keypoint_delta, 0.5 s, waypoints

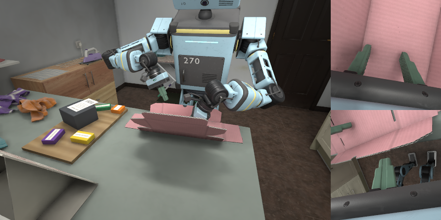R -1 374 785, 40 87 -29, -82 49 31, 0. L 94 437 616, -48 87 11, 23 1 97, 55. Base. Camera 1305, 0 49 87, 100 1 0

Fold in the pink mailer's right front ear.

R433535520547477532554482539 L499517502506504503503503495 B500500500
